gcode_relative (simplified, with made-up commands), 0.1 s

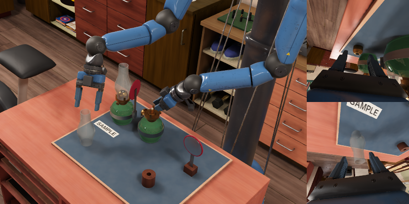R 656 -225 949, 41 28 -87, -57 82 -1, 66. L 369 -159 845, 31 -61 -73, 89 45 0, 60. Base. Camera 1351 814 1897, -57 -57 -60, -74 67 6

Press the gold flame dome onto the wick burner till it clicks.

T2 G91 G1 X2.1 Y-4.2 Z-1.7
